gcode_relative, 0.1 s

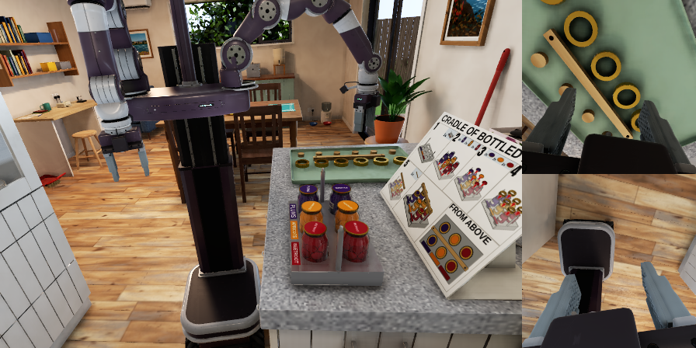R 362 -136 175, -1 0 -100, 23 -97 0, 68. L 101 643 165, 0 0 -100, 60 -80 0, 70. Base. Camera 1096 170 480, -90 6 -43, 10 99 -6

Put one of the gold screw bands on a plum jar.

T2 G91 G1 X-0.4 Y0.7 Z-16.5 A0.0 B0.0 C-1.8 S69.6
